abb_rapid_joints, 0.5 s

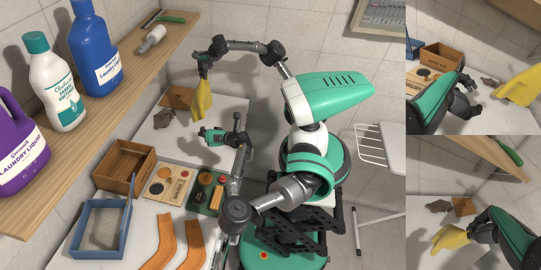R joints 141 33 -96 83 84 -111 86, 545 -185 355, 0 1 -100, 70 -71 0, 0, tips 15 38 126, 24 49 125, 7 49 127, -10 43 56, -22 42 51. L joints 108 51 -92 141 30 -68 153, 467 -14 196, 38 -79 -49, -90 -43 0, 39, tips 15 -20 124, 24 -74 126, 6 -74 125, -10 -40 66, -21 -39 60. Torso joints 196. Base. Camera 243 861 1043, 20 -69 -70, -96 -28 0
T_ROB_R: MoveAbsJ [141.4,33.0,-96.3,83.5,83.8,-110.6,86.1], vmax, fine, tool0;
T_ROB_R: g_MoveTo 0.0;
T_ROB_R: Set_thumb [14.9,37.9,126.3];
T_ROB_R: Set_index [24.3,49.3,125.4];
T_ROB_R: Set_middle [6.8,48.8,126.5];
T_ROB_R: Set_ring [-10.0,42.8,55.9];
T_ROB_R: Set_little [-21.8,41.6,50.9];
T_ROB_L: MoveAbsJ [107.6,51.0,-91.9,141.4,29.8,-68.2,152.7], vmax, fine, tool0;
T_ROB_L: g_MoveTo 39.3;
T_ROB_L: Set_thumb [15.3,-19.9,124.3];
T_ROB_L: Set_index [23.7,-74.3,125.5];
T_ROB_L: Set_middle [5.8,-74.1,125.3];
T_ROB_L: Set_ring [-9.8,-40.2,66.1];
T_ROB_L: Set_little [-21.4,-39.1,59.5];
Set_torso [195.5];
Set_base [0.0,0.0,0.0];

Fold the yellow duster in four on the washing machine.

T_ROB_R: MoveAbsJ [152.0,17.6,-121.0,67.3,103.2,-115.7,109.4], vmax, fine, tool0;
T_ROB_R: Set_thumb [16.6,58.4,119.7];
T_ROB_R: Set_index [21.2,40.6,121.9];
T_ROB_R: Set_middle [5.5,40.4,122.2];
T_ROB_R: Set_ring [-10.1,43.0,55.8];
T_ROB_R: Set_little [-20.9,40.8,51.4];
T_ROB_L: MoveAbsJ [107.8,50.9,-91.8,141.5,30.1,-68.4,152.6], vmax, fine, tool0;
T_ROB_L: g_MoveTo 39.5;
T_ROB_L: Set_thumb [15.2,-20.0,124.4];
T_ROB_L: Set_index [23.6,-74.4,125.5];
T_ROB_L: Set_middle [5.8,-74.2,125.3];
T_ROB_L: Set_ring [-9.9,-40.3,66.8];
T_ROB_L: Set_little [-21.0,-39.0,58.9];
Set_torso [194.7];
